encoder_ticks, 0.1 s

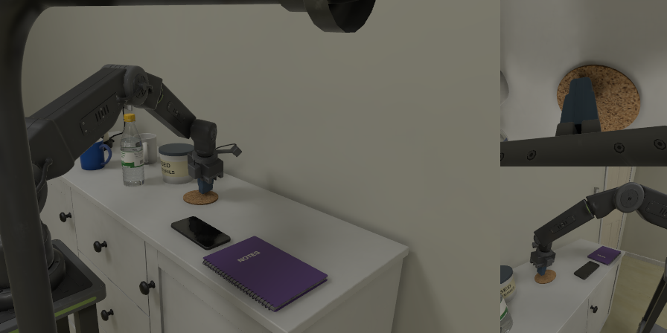R joints -30 66 56 8 44 24, 565 286 26, 17 21 -96, 3 -98 -20, 0. Camera -112 -591 464, 66 68 -32, 72 -69 3
1711,2800,2685,2138,2545,2320,0

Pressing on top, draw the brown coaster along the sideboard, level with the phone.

1709,2810,2689,2139,2529,2319,0
